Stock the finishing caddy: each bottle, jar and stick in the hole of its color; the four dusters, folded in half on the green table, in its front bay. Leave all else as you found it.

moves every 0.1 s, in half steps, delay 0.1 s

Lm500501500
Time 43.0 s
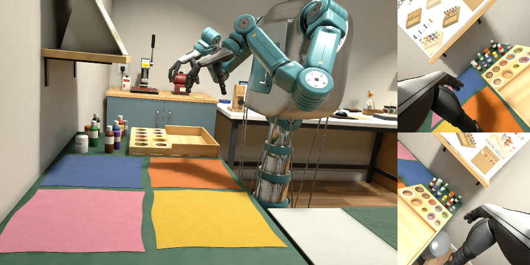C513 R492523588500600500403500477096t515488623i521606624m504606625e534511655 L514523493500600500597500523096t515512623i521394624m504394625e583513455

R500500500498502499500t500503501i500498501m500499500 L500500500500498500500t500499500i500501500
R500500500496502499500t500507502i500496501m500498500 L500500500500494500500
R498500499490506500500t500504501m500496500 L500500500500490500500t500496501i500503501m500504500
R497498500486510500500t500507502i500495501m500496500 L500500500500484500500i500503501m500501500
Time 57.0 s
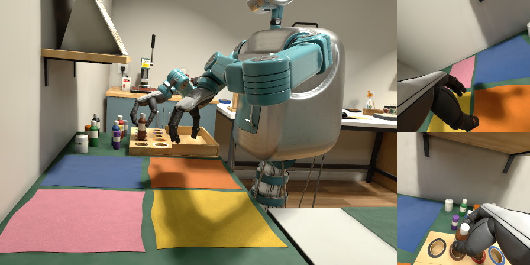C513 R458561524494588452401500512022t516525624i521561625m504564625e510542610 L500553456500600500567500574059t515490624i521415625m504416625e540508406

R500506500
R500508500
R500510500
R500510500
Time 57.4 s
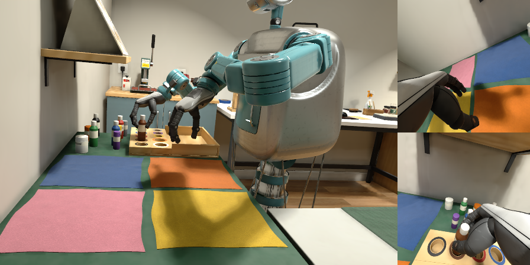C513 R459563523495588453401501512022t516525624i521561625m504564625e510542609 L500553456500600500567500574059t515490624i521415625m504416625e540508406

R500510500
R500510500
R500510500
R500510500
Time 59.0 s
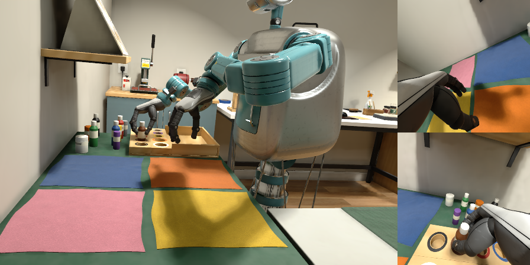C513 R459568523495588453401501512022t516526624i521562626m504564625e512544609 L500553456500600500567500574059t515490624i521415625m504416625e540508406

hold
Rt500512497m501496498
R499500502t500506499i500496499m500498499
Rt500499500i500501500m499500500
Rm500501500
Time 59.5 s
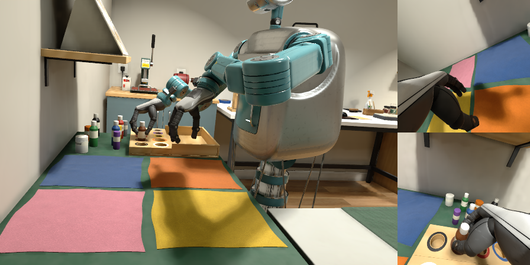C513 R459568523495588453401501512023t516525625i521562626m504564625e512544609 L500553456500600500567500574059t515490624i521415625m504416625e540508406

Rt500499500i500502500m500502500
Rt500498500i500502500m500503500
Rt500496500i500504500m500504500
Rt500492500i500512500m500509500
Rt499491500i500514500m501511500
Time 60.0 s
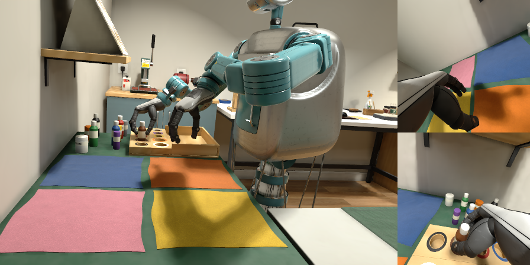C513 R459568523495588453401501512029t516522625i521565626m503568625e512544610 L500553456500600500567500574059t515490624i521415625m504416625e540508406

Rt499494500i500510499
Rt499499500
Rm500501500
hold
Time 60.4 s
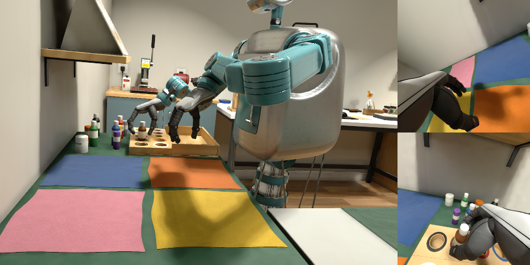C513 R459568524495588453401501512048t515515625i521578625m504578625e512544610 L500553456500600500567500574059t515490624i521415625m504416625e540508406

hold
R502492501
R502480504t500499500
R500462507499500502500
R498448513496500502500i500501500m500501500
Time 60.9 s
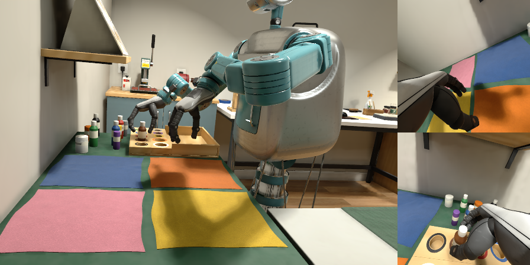C513 R459565524495588453401500512048t515515625i521579625m504578625e512544610 L500553456500600500567500574059t515490624i521415625m504416625e540508406

R487444525
R472450539497500500500
R453468555
R438488566e500464549
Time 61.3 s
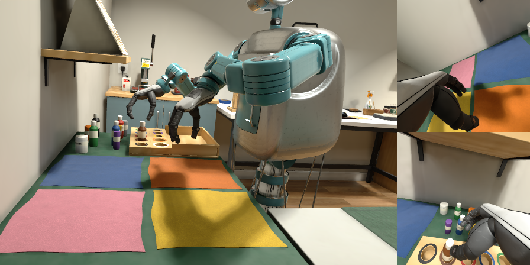C513 R455555530494587451401500512050t515515625i521579625m504579625e509540614 L500553456500600500567500574059t515490624i521415625m504416625e540508406

R430498571e501464547
R430500571
R436500565
R445502557
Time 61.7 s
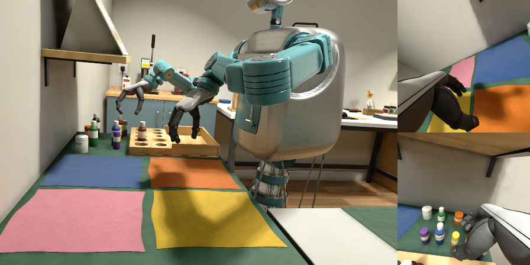C513 R440554545494587451401500512050t515515625i521579625m504579625e509533623 L500553456500600500567500574059t515490624i521415625m504416625e540507406

R459518540
R471534524
R483546510
R493550500
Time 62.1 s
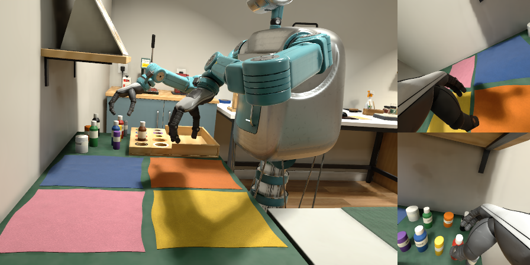C513 R432559553494587451401500512050t515515625i521579625m504579625e510531626 L500553456500600500567500574059t515490624i521415625m504416625e540507406

R498550496
R498544496
R498532496
R500522497
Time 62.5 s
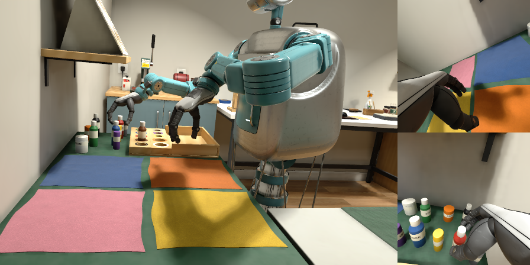C513 R431569552494587451401500512050t515515625i521579625m504579625e512534624 L500553456500600500567500574059t515490624i521415625m504416625e540507406

hold
hold
hold
Rt500505500i500495500m500495500
R500500500
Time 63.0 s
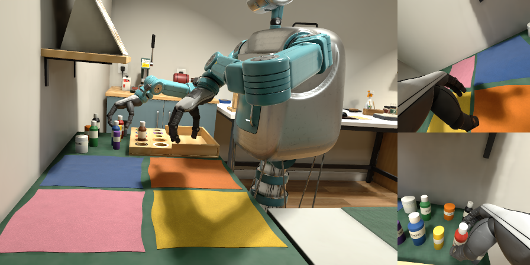C513 R431570552494587451401500512049t515515625i521579625m504579625e512535623 L500553456500600500567500574059t515490624i521415625m504416625e540507406

Rt500505500i500495500m500495500
Rt500505499i500496500m500495500
Rt500505499i500496500m500495500
Rt500504500i500496500m500495500
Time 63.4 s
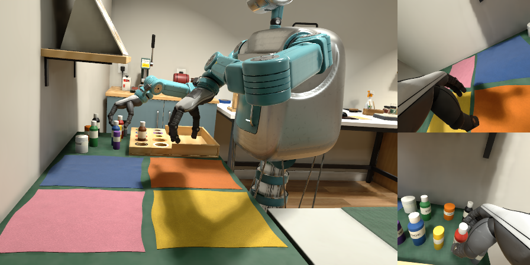C513 R431570552494587451401500512036t515521624i521573625m504572625e512535623 L500553456500600500567500574059t515490624i521415625m504416625e540507406

Rt500503500i500496500m500495500
Rt500503500i500496500m500495500
Rt500504500i500496500m500495500
Rt500501500i500496500m500495500
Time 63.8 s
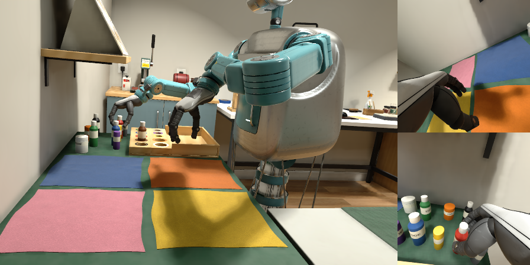C513 R431570552494587451401500512027t515525624i521568625m504566625e512535623 L500553456500600500567500574059t515490624i521415625m504416625e540507406

Rt500499500i500496500m500501500
Ri500496500
Ri500496500
Rt500506499i500499499m500497499
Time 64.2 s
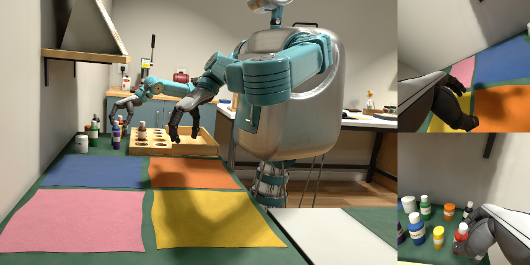C513 R431570552494587451401500512027t515523624i521564625m504566626e512535623 L500553456500600500567500574059t515490624i521415625m504416625e540507406

Rt500510498i500498499m500495499
Rt500508499
Ri499497499
Rt501507499i499495499
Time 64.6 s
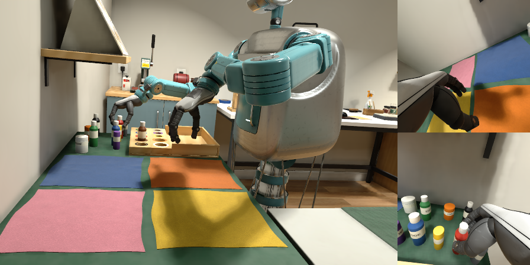C513 R431570552494587451401500512024t515525624i521564625m504565625e512535623 L500553456500600500567500574059t515490624i521415625m504416625e540507406

Rt501509498m500496499
hold
hold
R501490498
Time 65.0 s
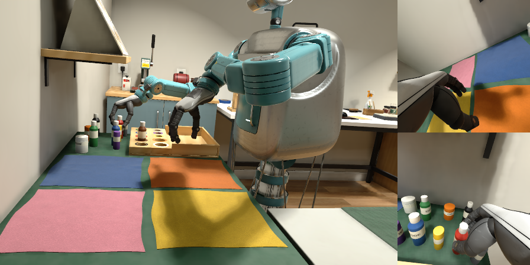C513 R431570552494587451401500512024t515526624i521564625m504565625e512535623 L500553456500600500567500574059t515490624i521415625m504416625e540507406

R503478500
R503458500
R510446500e492478514
R534448497t500510498i500494498e501480523
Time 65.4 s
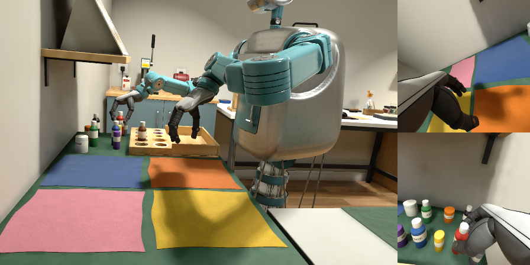C513 R432564552494587451401500512024t516526624i521564625m504565626e511534624 L500553456500600500567500574059t515490624i521415625m504416625e540507406

R559458493t500511498i500493498m500495498
R571474479498500499500t500512497i500492498
R568486467
R561498455
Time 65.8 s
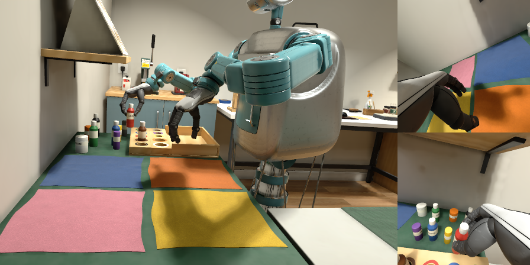C513 R444557549494587451401500512023t515526624i521564625m504564625e513532628 L500553456500600500567500574059t515490624i521415625m504416625e540508406

R552504451t501512497m501495498
R540510457
R530516468
R518518481
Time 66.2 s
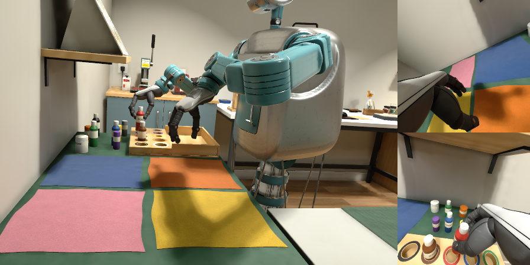C513 R454558540494587451401500512023t515526624i521563625m504564625e514536624 L500553456500600500567500574059t515490624i521415625m504416625e540508406

R509516491
R504510498
hold
Rt501508498i499496498m500496498
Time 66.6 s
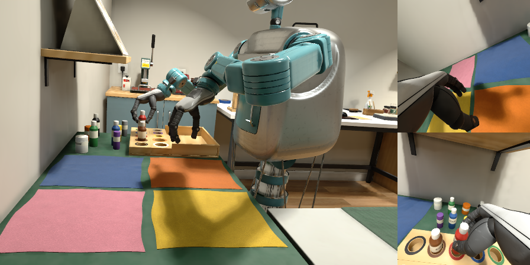C513 R456561538494587451401500512023t515526624i521563625m504564625e515539622 L500553456500600500567500574059t515490624i521415625m504416625e540508406

hold
Rm500496499
R498502499502500501500
hold
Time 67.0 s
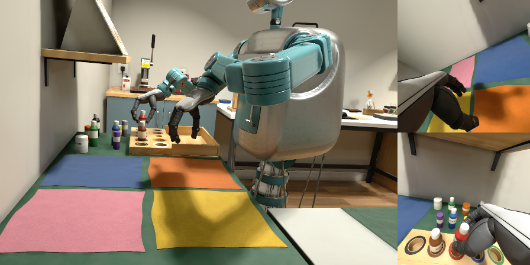C513 R456561538494587451401500512024t515525624i521564625m504564625e516539623 L500553456500600500567500574059t515490624i521415625m504416625e540508406

R498502499503500500500
R500504500504500501500
R500506500
R500508500
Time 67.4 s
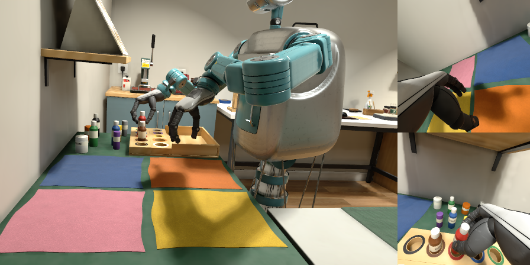C513 R456561538493588453401499512024t516525624i521564625m504564625e515539622 L500553456500600500567500574059t515490624i521415625m504416625e540508406

R500510500
R500510500
R500510500
R500510500
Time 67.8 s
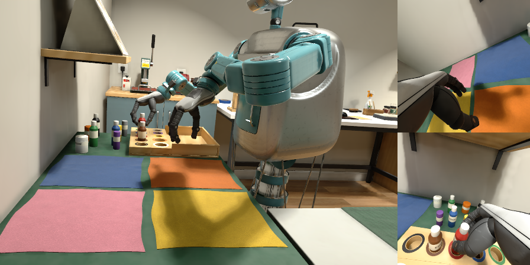C513 R456563538493588453401499512024t516525624i521564625m504564625e516540622 L500553456500600500567500574059t515490624i521415625m504416625e540508406

R500510500
R500510500
R500508500
R500508500
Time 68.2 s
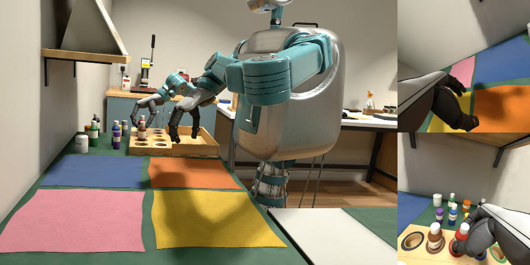C513 R456566538493588453401499512024t516525624i521564625m504564625e517540622 L500553456500600500567500574059t515490624i521415625m504416625e540508406

R500510500
R500510500t499508498i500496499m500496498
R500510500e500498503
R500510500
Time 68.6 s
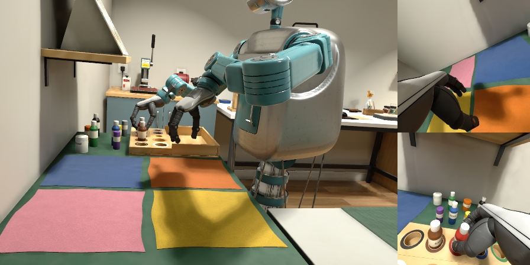C513 R456568538494588453401499512024t515525624i521564625m504564625e517541622 L500553456500600500567500574059t515490624i521415625m504416625e540508406

R499508502
R502510501
Rt500510498i500495499
R500500500500500500500t500512498i500494499m501495499
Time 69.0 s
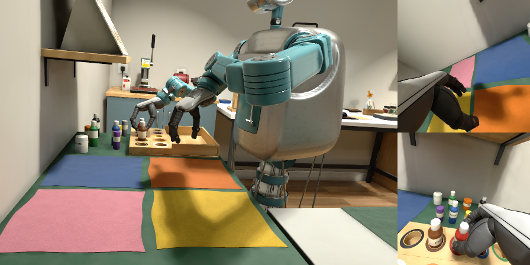C513 R456569538493588453401499512023t516525624i521564625m504564625e518541622 L501553456500600500567500574059t515490624i521415625m504416625e540507406

Ri500493498
Rt499512497m500495498
hold
hold
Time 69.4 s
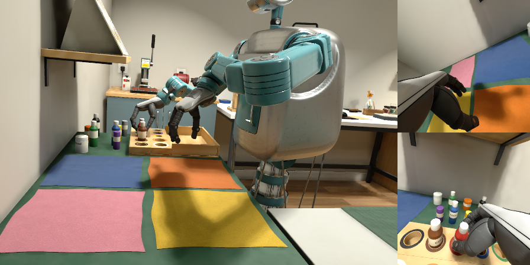C513 R456568538493588453401499512023t515526624i522563625m504564625e518541622 L500553456500600500567500574059t515490624i521415625m504416625e540508406

hold
R499500502501500498500t500510498i499495499
Rt500504500i500498500m500498500
R500502500t500499500i500501500m500501500
Rt500499500
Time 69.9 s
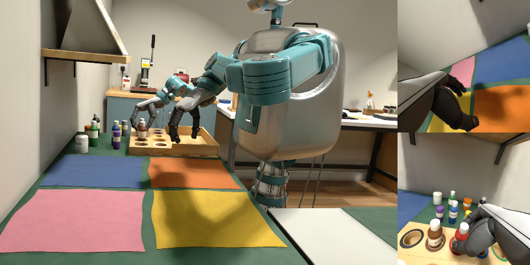C513 R456568538494588453401499512024t515525625i522564625m504564625e517541622 L500553456500600500567500574059t515490624i521415625m504416625e540508406

Rt500499500i500502500m500502500
Rt500498500i500502500m500503500
Rt500495500i500506500m500506500
Rt500491500i500511500m500511500
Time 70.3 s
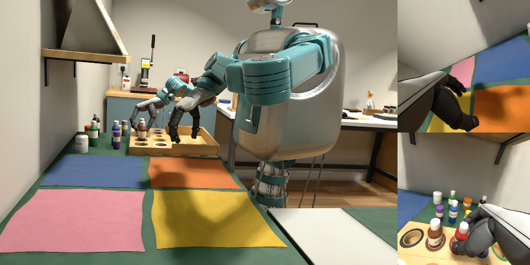C513 R456569538494588453401499512029t515523625i522566625m504567625e517541622 L500553456500600500567500574059t515490624i521415625m504416625e540508406

Rt500493500i500510500m500510500
hold
Ri500503500
hold
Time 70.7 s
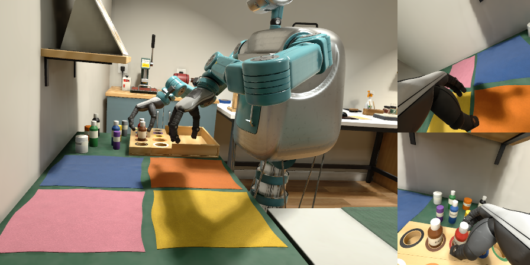C513 R456569538494588453401499512048t515515624i522578625m504578625e517541622 L500553456500600500567500574059t515490624i521415625m504416625e540508406

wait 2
R500490503
R499480504
R500464507498500499500
R497450508t500499500i499501500m501501500
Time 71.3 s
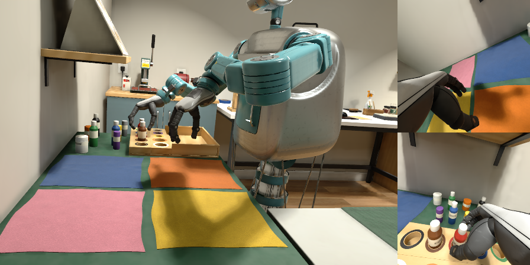C513 R456567538494588453401499512048t515515624i522578625m504578625e517540622 L500553456500600500567500574059t515490624i521415625m504416625e540508406

R484442501496500499500
R469446492
R447466475498500499500
R430488460
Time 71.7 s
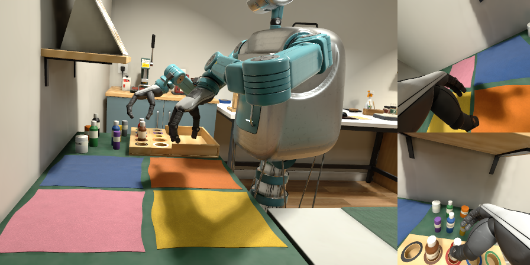C513 R453556538494587451401500512050t515514625i521579625m504579625e512537622 L500553456500600500567500574059t515490624i521415625m504416625e540508406

R430502457
R438508463e466494451
R454522472
R471536479
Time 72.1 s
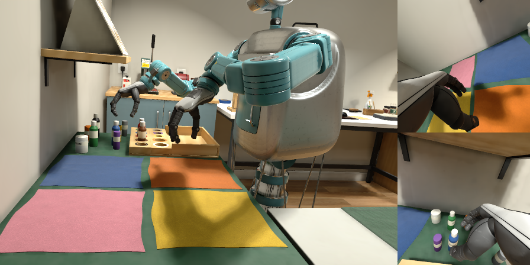C513 R439555530495587451401501512050t515514625i521579625m504579625e504536610 L500553456500600500567500574059t515490624i521415625m504416625e540508406

R485546487
R494550491
R498548496
R501542496
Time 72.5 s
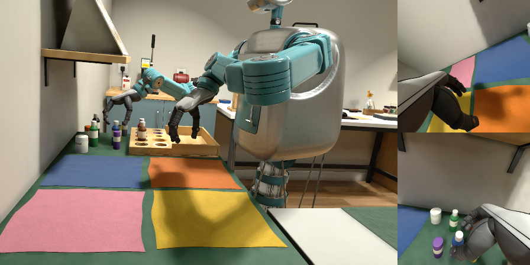C513 R434564527495587451401501512050t515514625i521579625m504579625e504538606 L500553456500600500567500574059t515490624i521415625m504416625e540508406

R500530497
R500520497
R498510499
hold
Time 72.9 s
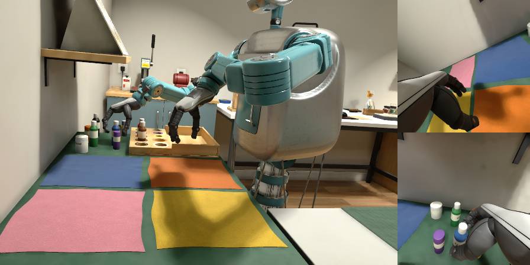C513 R434570526495587451401501512050t515514625i521579625m504579625e506541605 L500553456500600500567500574059t515490624i521415625m504416625e540508406

R500500500
hold
Rt500503500i500498500m500498500
Rt500505500i500495500m500495500
Rt500505500
